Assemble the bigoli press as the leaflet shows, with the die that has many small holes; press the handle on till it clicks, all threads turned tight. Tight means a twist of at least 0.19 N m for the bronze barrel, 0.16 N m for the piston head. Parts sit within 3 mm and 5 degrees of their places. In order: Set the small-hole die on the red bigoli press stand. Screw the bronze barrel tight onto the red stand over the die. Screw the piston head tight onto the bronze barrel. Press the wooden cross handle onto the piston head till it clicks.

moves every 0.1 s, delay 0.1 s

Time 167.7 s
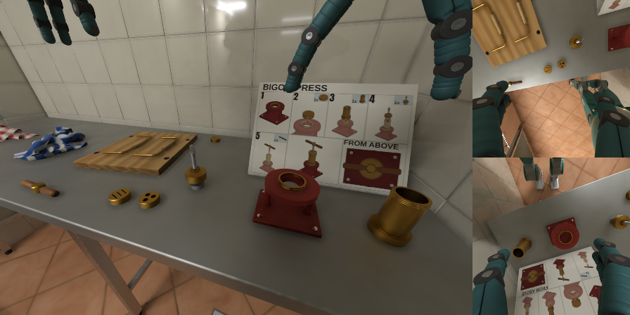C529 R537501300500600500415501552126t500425646i512574647m488574647e583459245 L433482328500600499585500448126t500575645i512426647m488426647e377439282 E532528

hold
B500501499
B500504498
B500508495
B500513492
B499517490
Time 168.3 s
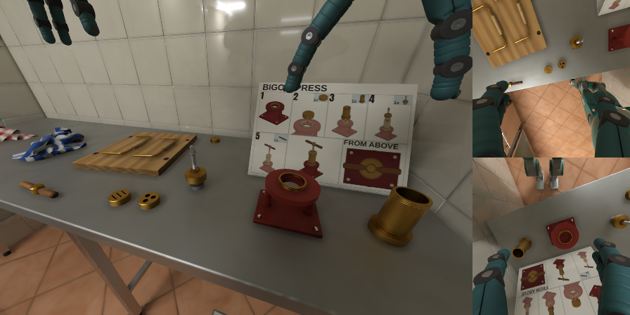C529 R537501300500600500415500552126t500425646i512574647m488574647e583459245 L433482328499600500585500448126t500575645i512426647m488426647e376439282 E532528

B499520488
B500523485
B500526483
B500530482
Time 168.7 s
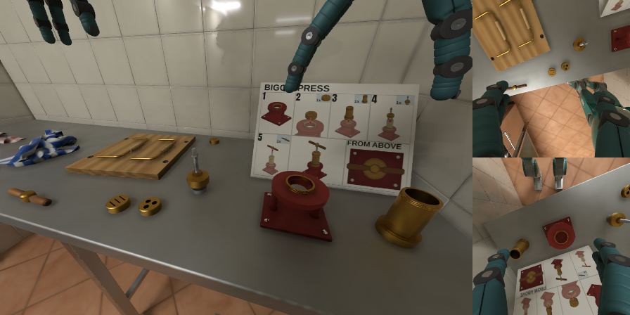C529 R537501300500600500415500552126t500425646i512574647m488574647e583459245 L433482328499600500585500448126t500575645i512426647m488426647e377439282 E532528

B500532480
B499534478
B499536478
B500537477
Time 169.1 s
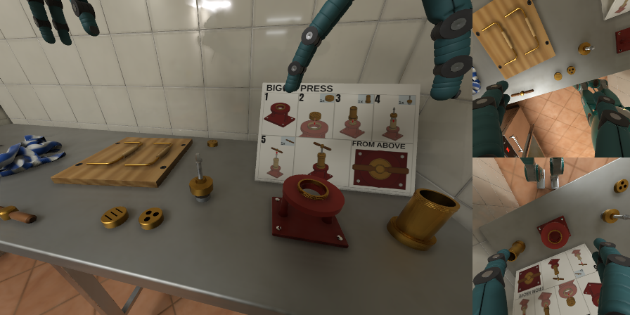C529 R537501300500600500415500552126t500425646i512574647m488574647e583459245 L432482328499600499585500448126t500575645i512426647m488426647e377439282 E532528

B500538477
B500538476
B500538476
B500538476
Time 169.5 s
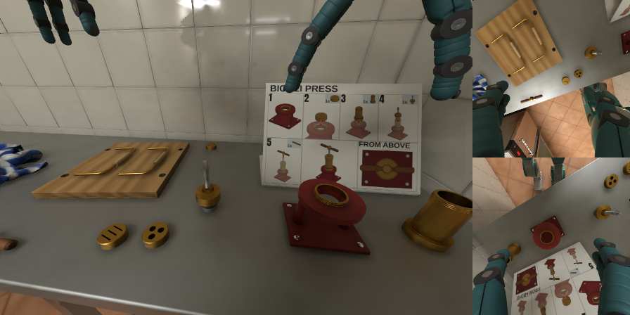C529 R537501300500600500415500552126t500425646i512574647m488574647e583459245 L432482328499600499585500448126t500575645i512426647m488426647e377439282 E532528

B499538477
B499536478
B500534479
B500531480
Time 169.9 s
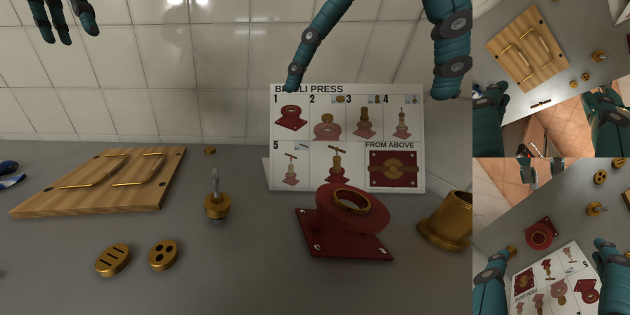C529 R537501300500600500415501552126t500425646i512574647m488574647e583459245 L432482328500600499585500448126t500575645i512426647m488426647e377439282 E532528

B500529481
B500526483
B499523486
B499519488
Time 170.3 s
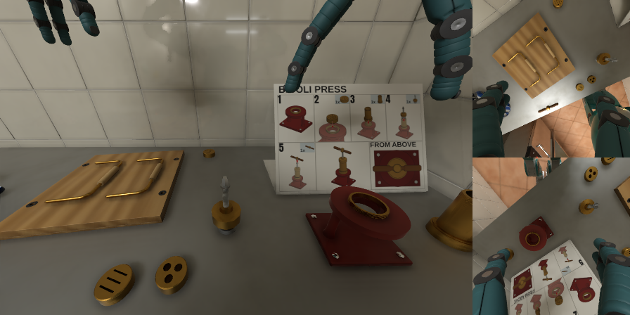C529 R537501300500600500415500552126t500425646i512574647m488574647e583459245 L432482328500600499585500448126t500575645i512426647m488426647e377439282 E532528

B500516490
B500512493
B500508496
B500504498
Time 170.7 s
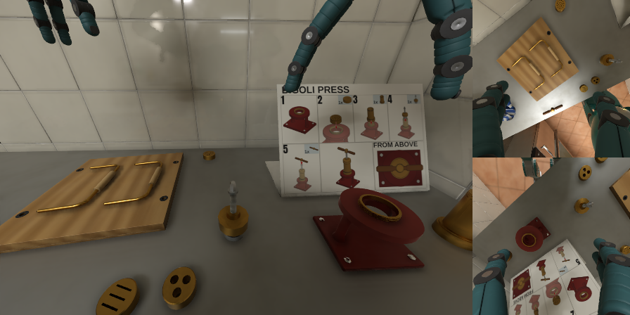C529 R537501300500600500415501552126t500425646i512574647m488574647e583459245 L433482328500600499585500448126t500575645i512426647m488426647e377439282 E532528

hold
hold
hold
hold
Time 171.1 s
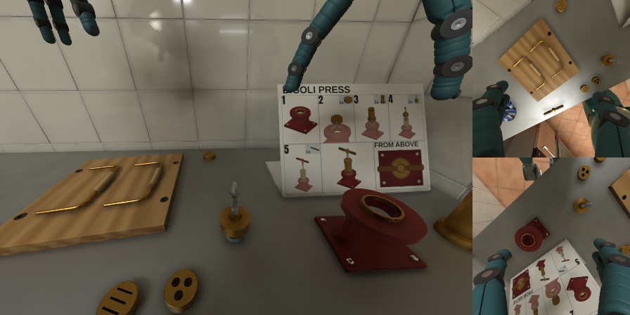C529 R537501300500600500415500552126t500425646i512574647m488574647e583459245 L433482328500600500585500448126t500575645i512426647m488426647e377439282 E532528

hold
R500503500 L500502501e501497499
R501513501499500501500e503522507 L502511502499500501500e507484494
R501524501498500501500e507542515 L502521502498501502500e514477489
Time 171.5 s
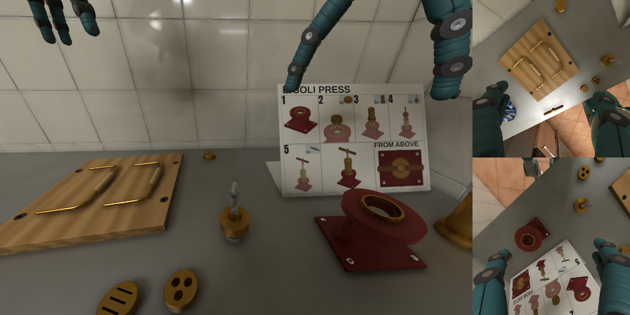C529 R537501300500600500415500552126t500425646i512574647m488574647e583459245 L433482329500600500585500448126t500575645i512426647m488426647e377439281 E532528

R501530500498500501500e509550519 L502526503e517482487
R501524500e508545517 L501523501e514491485
R500516499501500499500e505537514 L498518498e509500485
R499511498502500499500e503531513 L498514497502500499500e506507486
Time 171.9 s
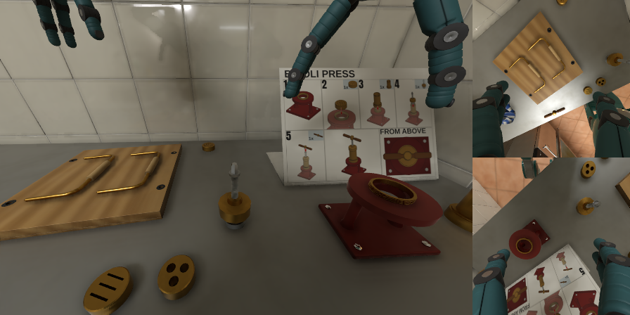C529 R537502301498600497415500552126t500425646i512574647m488574647e587468251 L433482330498600497585500447126t500575645i512426647m488426647e383422277 E532528

R498503499502500498500e502519512 L498505498502500498500e504510487
R500497500 L499498499e501507492
R500496500 Le499502498
hold
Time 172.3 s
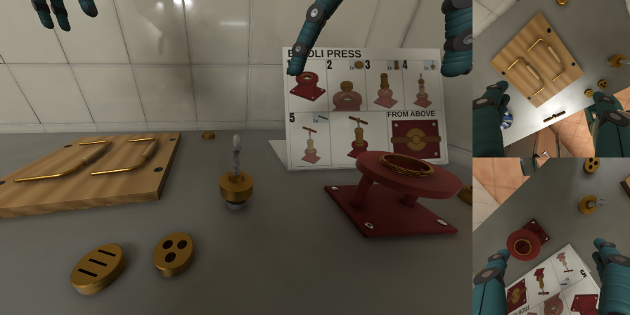C529 R538495302501600499415501552126t500425646i512574647m488574647e588467257 L433476330500600499585500447126t500575645i512426647m488426647e385415273 E532528

hold
hold
E493498
E471490
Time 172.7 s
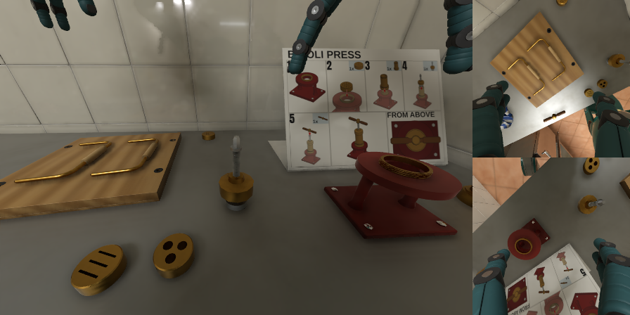C529 R538495302501600499415501552126t500425646i512574647m488574647e588467257 L433476330500600499585500447126t500575645i512426647m488426647e385416273 E532528

E439479
E410469
E397464
E406467
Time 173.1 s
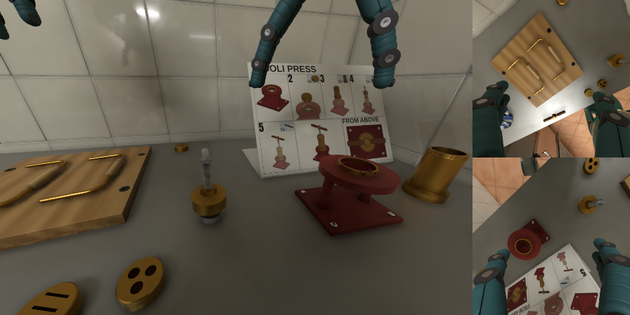C525 R521497307501600499406501534126t500425646i512574647m488574647e580469274 L413478313500600499594500466126t500575645i512426647m488426647e378418249 E520524

E434477
hold
hold
hold
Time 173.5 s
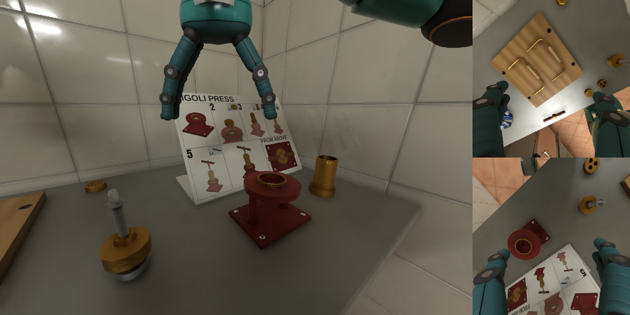C518 R494500309501600500400501502126t500425646i512574647m488574647e560472296 L389481280500600499600500498126t500575645i512426647m488426647e377420207 E501518

hold
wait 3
L500501501
L499503503500499500500e496505502
L498506507501499499500e492510505
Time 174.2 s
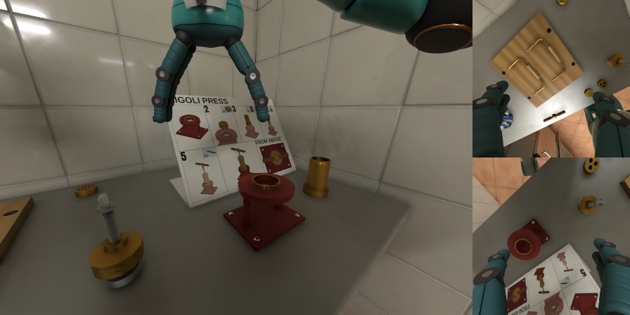C518 R492500309501600500400501500126t500425646i512574647m488574647e559472297 L389481278500600499600500500126t500575645i512426647m488426647e377421205 E500517

L496510511501499498500e488516510
L496513516501498497500e484522516
L498518521501498497500e482527522
L501520526500499497500e483530528
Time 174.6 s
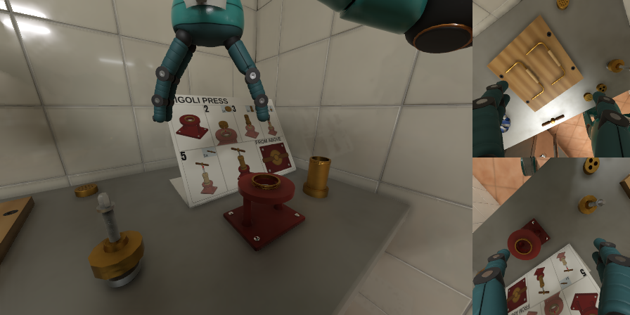C518 R492500309501600500400501500126t500425646i512574647m488574647e559472297 L387485283503600500600497502126t500575645i512426647m488426647e372427209 E500517

L505523530500499497500e485532534
L509523533
L514522535500501500500
L519522535499501501500e499528545
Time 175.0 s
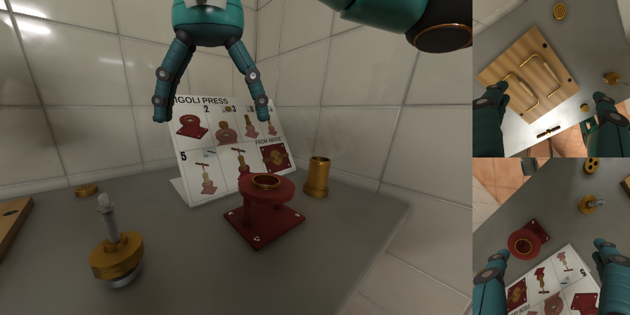C518 R492500309501600500400501500126t500425646i512574647m488574647e559472297 L389494295507600501600493503126t500575645i512426647m488426647e366440223 E500517

L522519535499501502500e504524545
L523514533500502503500e507518539
L522512528501502503500e509515535
L520508523501502504500e509511529
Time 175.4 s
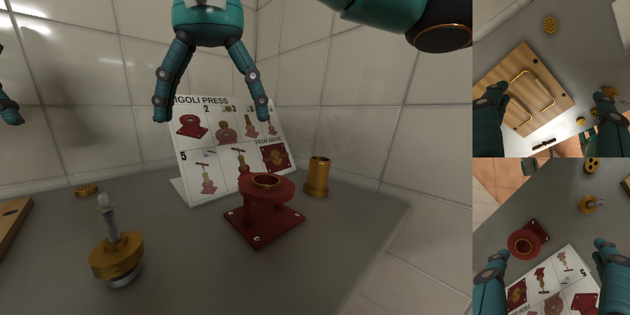C518 R492500309501600500400501500126t500425646i512574647m488574647e559472297 L398502310505600499600495501126t500575645i512426647m488426647e367451242 E500517

L517507517e509507523
L512504512501501502500e507504516
L506501506e504501508
hold
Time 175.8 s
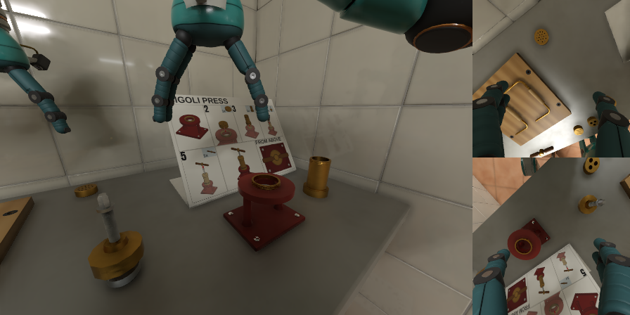C518 R492500309501600500400501500126t500425646i512574647m488574647e558472297 L405505318501600500600499499126t500575645i512426647m488426647e370454253 E500517

hold
hold
L500501500
L499501502t500493500i500507500m500507500
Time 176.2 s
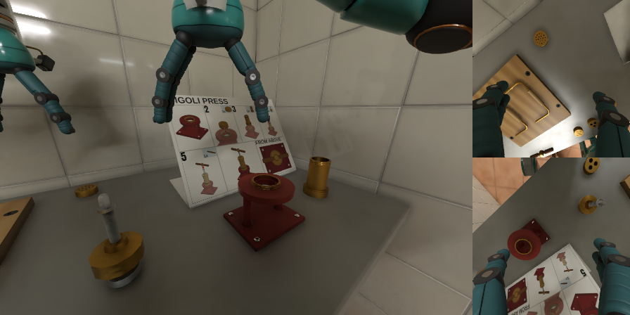C518 R492500309501600500400501500126t500425646i512574647m488574647e559472297 L405505319500600500600500499126t500575645i512426647m488426647e371455253 E500517

L498504506500501500500t500488500i500512500m500512500
L495509514500503500500t500489500i500511500m500511500
L491516525500506501500t500491500i500511500m500511500
L488523533500508501500t500493500i500511500m500511500
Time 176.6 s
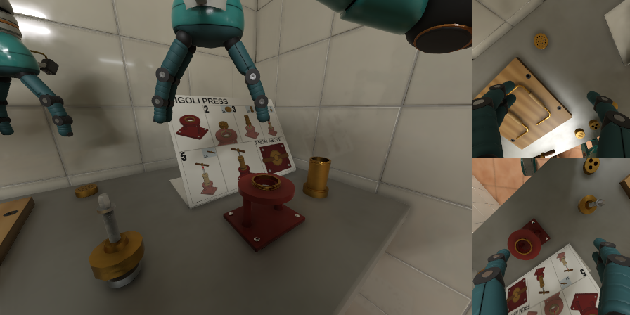C518 R492500309501600500400501500126t500425646i512574647m488574647e559472297 L404507322500600500600500497110t500564646i512437647m488437647e372456255 E500517

L487531538500509500500t500494500i500511500m500511500
L486537538500510500500t500494500i500511500m500511500
L488544535500511501500t500494500i500511500m500511500
L490546528500511501500t500493500i500510500m500510500
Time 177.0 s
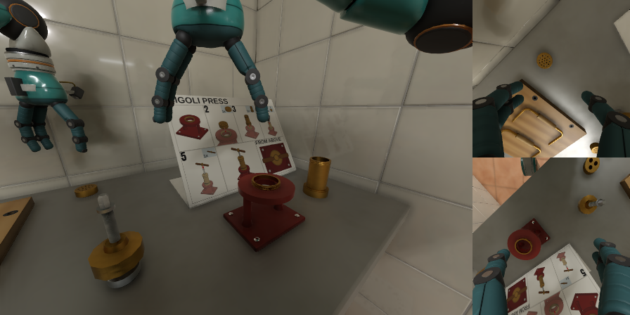C518 R492500309501600500400501500126t500425646i512574647m488574647e559472297 L399519337501600499599499484089t500556646i512450647m488450647e378464266 E500517

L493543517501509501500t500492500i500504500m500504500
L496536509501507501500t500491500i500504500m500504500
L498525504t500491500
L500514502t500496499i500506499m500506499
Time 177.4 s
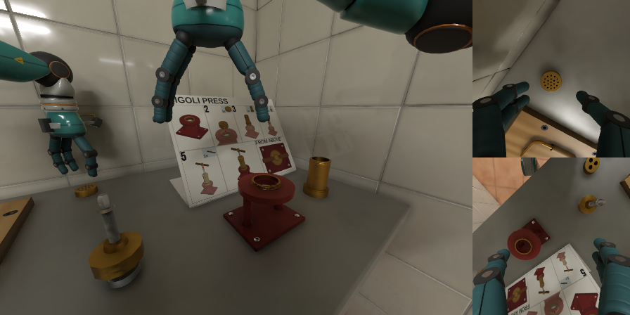C518 R492500309501600500400501500126t500425646i512574647m488574647e559472297 L395538346500600499596500471072t500547646i512458647m488458647e384473273 E500517

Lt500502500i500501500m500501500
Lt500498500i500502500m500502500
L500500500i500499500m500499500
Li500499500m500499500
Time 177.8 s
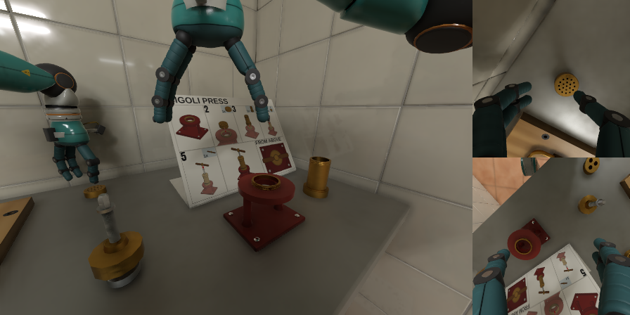C518 R492500309501600500400501500126t500425646i512574647m488574647e559472297 L395541346499600500595500470065t500544646i512462647m488462647e385475273 E500517

hold
L503499499
L509497498
L518494497
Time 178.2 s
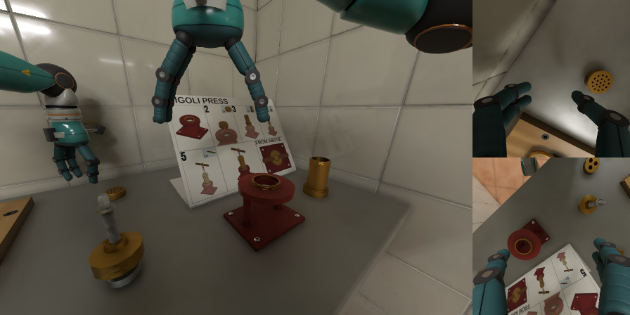C518 R492500309501600500400501500126t500425646i512574647m488574647e559472297 L396541346499600500595500470062t500541646i512461647m488461647e385475273 E500517

L531491496
L535493495500501499500
L525501496
L512507498
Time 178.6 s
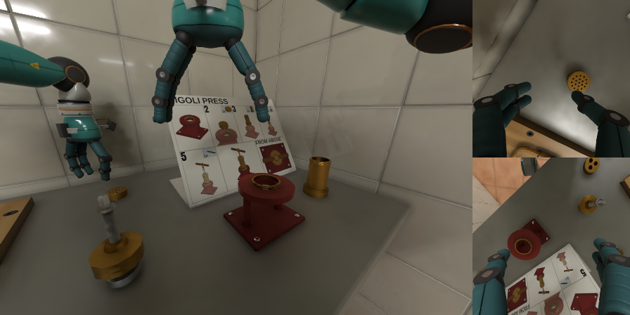C518 R492500309501600500400501500126t500425646i512574647m488574647e559472297 L407538344499600500595500469063t500541646i512461647m488461647e385474274 E500517

L504506499
hold
hold
L504498500
